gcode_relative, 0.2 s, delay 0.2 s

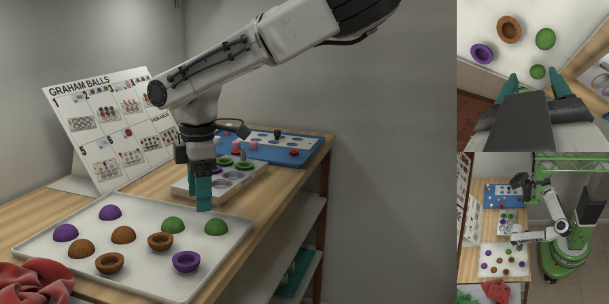R 506 267 88, 0 0 -100, 64 -77 0, 66. Base. Camera 128 958 448, 39 -86 -32, -91 -41 -1

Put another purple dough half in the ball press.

G91 G1 X-12.1 Y42.2 Z-6.7
